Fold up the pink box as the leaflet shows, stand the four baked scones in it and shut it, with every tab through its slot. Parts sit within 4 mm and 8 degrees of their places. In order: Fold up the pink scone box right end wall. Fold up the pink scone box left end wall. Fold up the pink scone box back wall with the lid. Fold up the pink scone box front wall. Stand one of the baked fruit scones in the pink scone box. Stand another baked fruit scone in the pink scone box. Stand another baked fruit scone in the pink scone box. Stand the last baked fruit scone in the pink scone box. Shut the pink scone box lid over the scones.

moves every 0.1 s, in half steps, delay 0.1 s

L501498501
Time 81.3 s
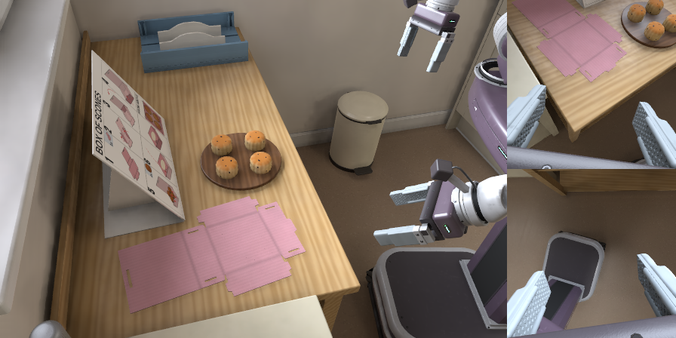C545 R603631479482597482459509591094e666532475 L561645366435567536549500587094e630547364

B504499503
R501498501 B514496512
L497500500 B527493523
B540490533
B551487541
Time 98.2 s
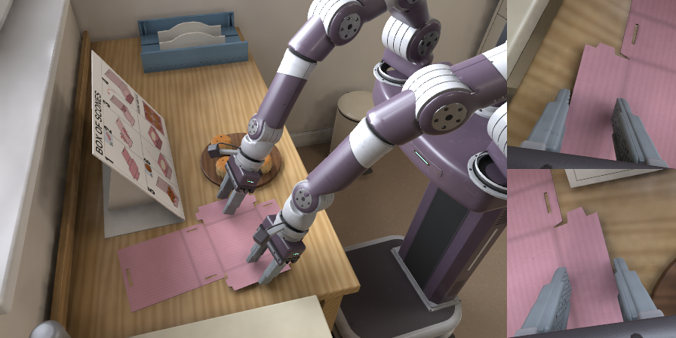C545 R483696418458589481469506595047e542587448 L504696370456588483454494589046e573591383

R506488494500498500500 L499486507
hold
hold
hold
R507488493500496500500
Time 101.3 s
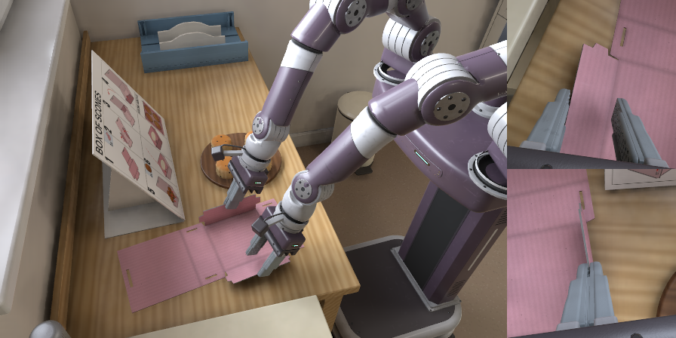C545 R486689411460590483461499592001e542578441 L503692372456588483456495590046e574587385

L493480524497506500496
R501500499 L490484527499504499500
L490490527500502500484
L490498527506502503500
L490502527511502506500
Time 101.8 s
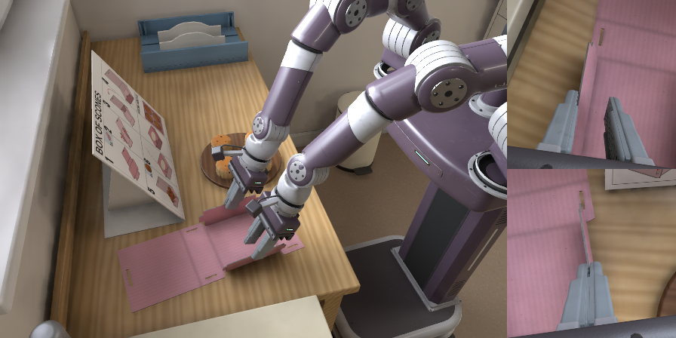C545 R486689411460590483461499592001e541578441 L501687378456588483460498592030e572584388

L489500528524500510500
L487498533531500514500
L489502531531500514500
L489508531527500513500
L492518525524500510500
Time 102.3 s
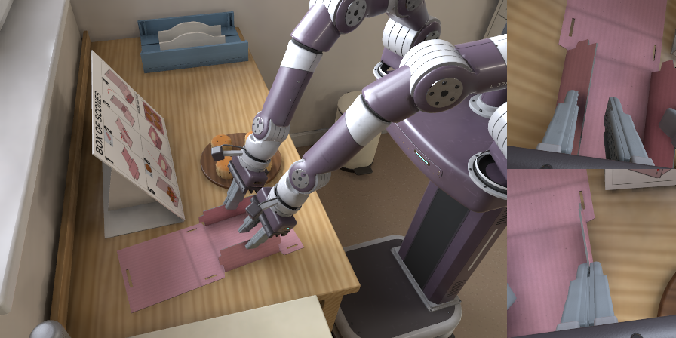C545 R486689410460590483461500592001e541578441 L498688386448586501461476589030e570583386

L493522518520502508500
L497520511516502507500
L500516508
L501512504503500503500
L501508504
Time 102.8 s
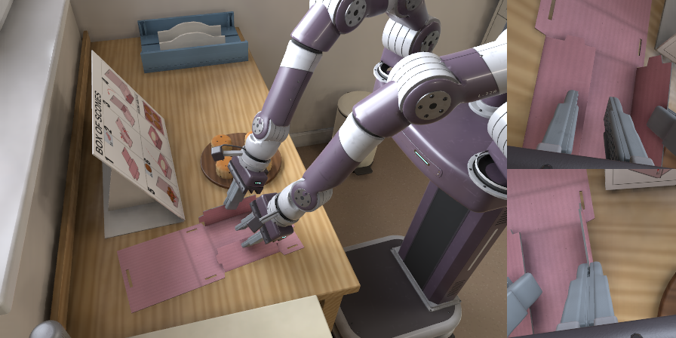C545 R486689410460590483461500592001e541578441 L496693390443581514464460584030e566587384

L501504501
hold
hold
hold
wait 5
L503496500499500499500
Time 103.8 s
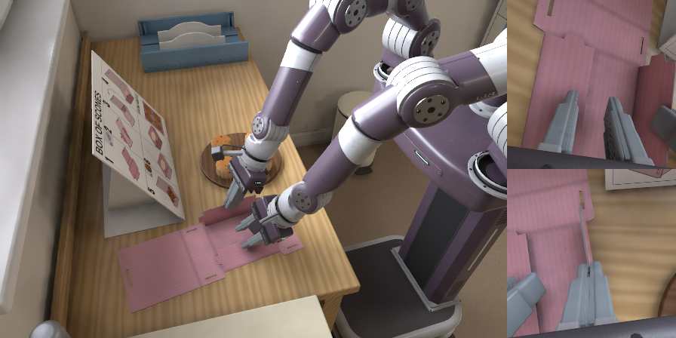C545 R486689410460590483461500592001e541578441 L495694391442581514464459584030e566589384

L504486496493500496500
L506474491484500493500
L508468483476500490500
L514470474470500487500
L517482466469500486500
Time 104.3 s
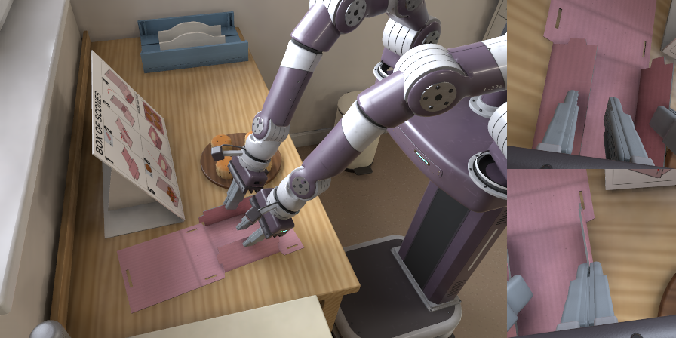C545 R486689410460590483461500592001e541578441 L497689387447585503462473588030e568585386

L517494463470500487494
L517500463472498489500
L517502463476498490500e513516504
L511502477486500494500e507512501
Le501506501
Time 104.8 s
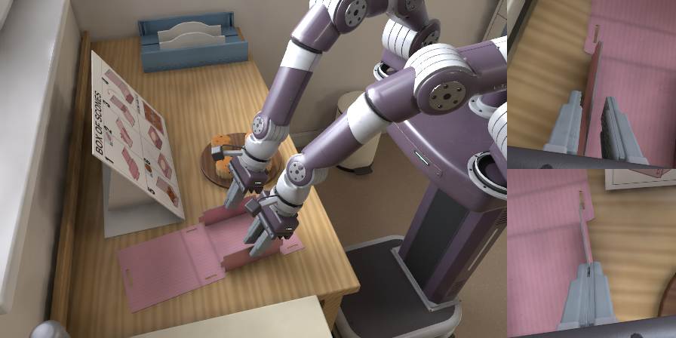C545 R486689410460590483461500592001e541578441 L501688378456588482460499592024e573585388

hold
L501498501500500500476
hold
hold
hold
